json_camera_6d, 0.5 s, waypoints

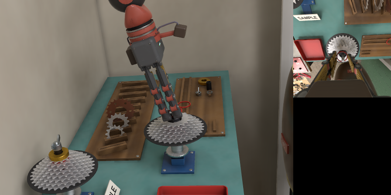R 57 20 923, 35 86 37, 14 -44 89, 40. Base. Camera 577, -12 -90 -43
{"arm": {"position": [0.057, 0.020, 0.923], "rotation": [-0.925, 0.263, 0.273, 0.136, -0.443, 0.886], "gripper": 0.040}, "base": [0.000, 0.000, 0.000]}

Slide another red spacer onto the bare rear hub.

{"arm": {"position": [0.056, 0.019, 0.925], "rotation": [-0.925, 0.264, 0.274, 0.136, -0.443, 0.886], "gripper": 0.035}, "base": [0.000, 0.000, 0.000]}
